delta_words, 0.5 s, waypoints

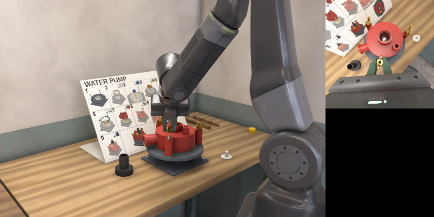R 25 331 928, 0 88 48, 100 0 -1, 16. Base. Camera 484, 0 28 96, 100 -1 0

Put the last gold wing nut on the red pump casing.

R down 2 away 2 close 16
